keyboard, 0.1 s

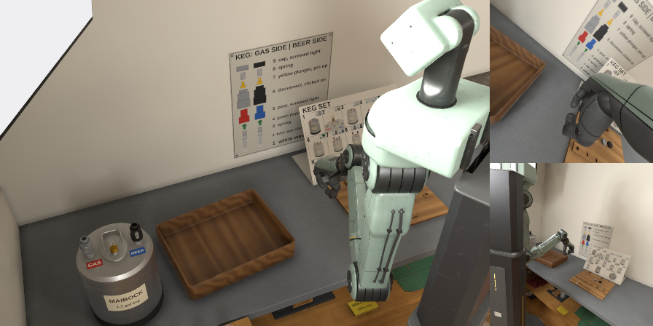R 230 1167 1255, 1 100 2, -38 -1 92, 5, tips 22 39 129, 24 74 130, 8 53 89, -13 49 79. Base. Camera 2115, -2 64 77, 100 3 0

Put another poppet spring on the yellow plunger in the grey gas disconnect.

> d22 f6 w9
